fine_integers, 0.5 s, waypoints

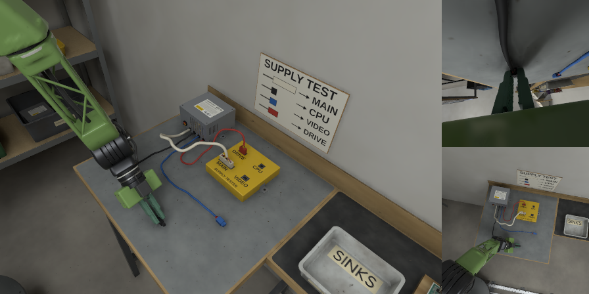R 835 -110 6, 35 -58 -73, 86 51 0, 10. Base. Camera 851 -579 727, 22 68 -69, 96 -29 2
83521,-10985,614,12066,21285,-4729,1015,0,0,0

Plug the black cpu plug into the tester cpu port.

87754,-9923,8371,15486,19018,-947,31,-3,-2,-3
